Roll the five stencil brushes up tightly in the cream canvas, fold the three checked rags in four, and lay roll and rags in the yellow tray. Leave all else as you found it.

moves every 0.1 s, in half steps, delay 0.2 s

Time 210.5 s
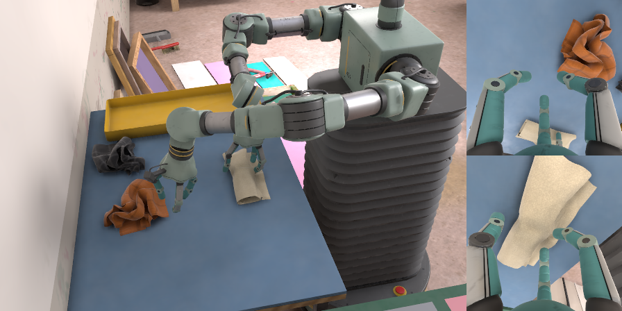C539 R499731527500600500598500518069t500422648i521512647m479512647e495653594 L447714474477597496407479531049t500532647i528484646m472484646e527640455

R501522503t500496499
R501518503
R504512502
R504510502
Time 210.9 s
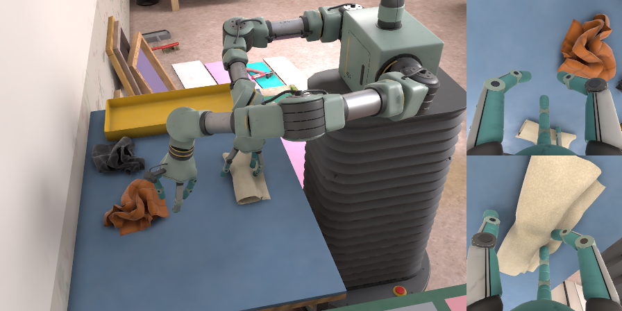C539 R499736527500600500598500518070t500414646i518511647m482511647e495656594 L447714474477597496407479531049t500532647i528484646m472484646e527640455

R504504502500498500500t500501500
hold
hold
Rt500499500
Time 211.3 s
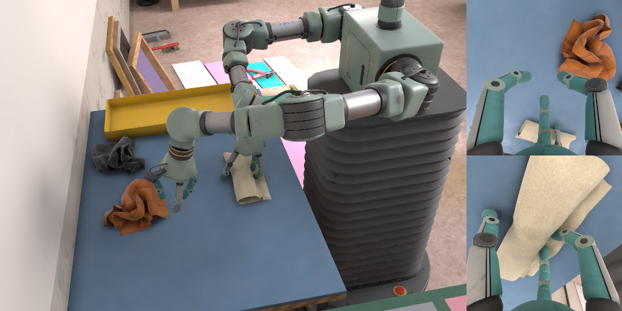C539 R499738527500600500598500519070t500413646i518510647m482511647e495658594 L447714474477597496407479531049t500532647i528484646m472484646e527640455

hold
Rt500499498
Rt500501500
Rt500520507
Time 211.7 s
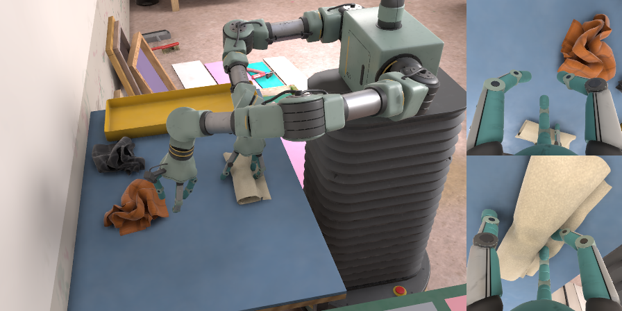C539 R499738527500600500598500519070t500413646i518510647m482511647e495658594 L447714474477597496407479531049t500532647i528484646m472484646e527640455

Rt500521507
Rt500523506
Rt500525504
Rt500525502
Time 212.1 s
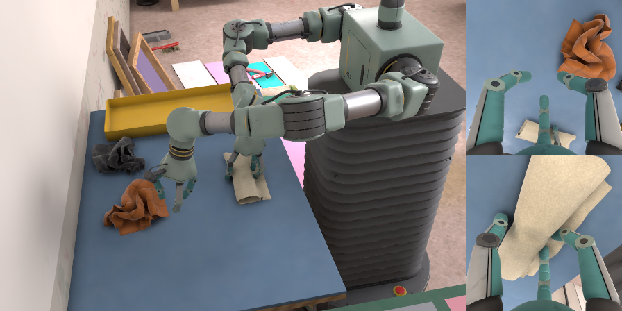C539 R499738526500600500598500519059t500429651i518510647m482511647e495658594 L447714474477597496407479531049t500532647i528484646m472484646e527640455

Rt500525501
Rt500524499
Rt500524498
Rt500524497i500495498
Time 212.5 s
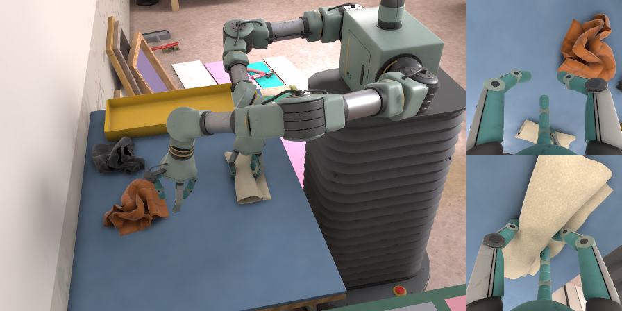C539 R498737526499600499598501519049t500448654i518512647m482513647e495657594 L447714474477597496407479531049t500532647i528484646m472484646e527640455

Rt500524497i500491498
Rt500524496i499488497
Rt500524495i497487496
hold
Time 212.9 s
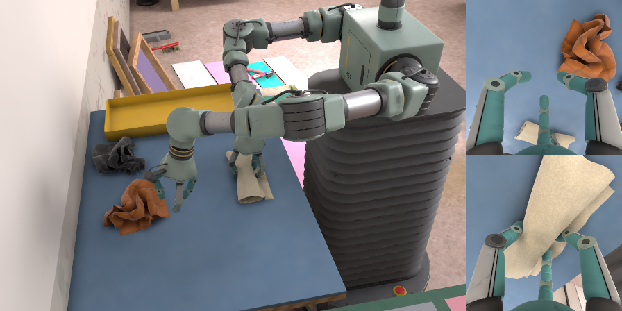C539 R498737526499600499598501519046t500456653i519514647m481517647e495657594 L447714474477597496407479531049t500532647i528484646m472484646e527640455

hold
hold
hold
hold
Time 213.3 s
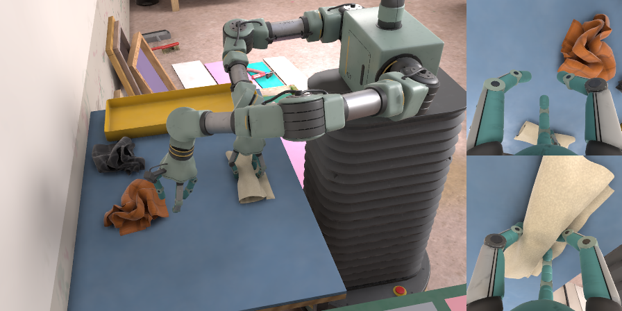C539 R498737526499600499598501519045t500457652i519515646m482518647e495657594 L447714474477597496407479531049t500532647i528484646m472484646e527640455

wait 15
R504502505
R504500505
R504496505
R504492505
R503486504
R503484504i499494500
R503482504t500519496i497491499m500490499
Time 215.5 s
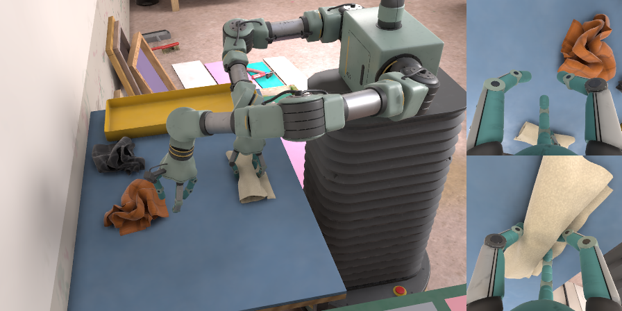C539 R499737527500600500598500519045t500459652i519515647m481519648e495657594 L447714474477597496407479531049t500532647i528484646m472484646e527640455

R504482502500502500500t500510497i498495500m501492499
R502480501t500511496i498494499m502490498
R502480501t500510496m502493498
R501480503t500508497m501499499
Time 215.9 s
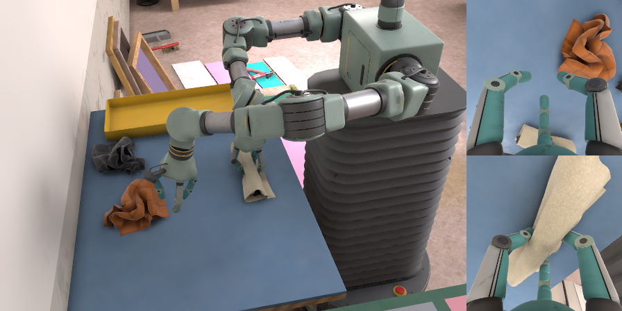C539 R499734527501600500598500519028t500476649i518508647m481511647e495655594 L447714474477597496407479531049t500532647i528484646m472484646e527640455

R503480504m501501500
R503482504m501502500
R504484502
R502486501m500499500
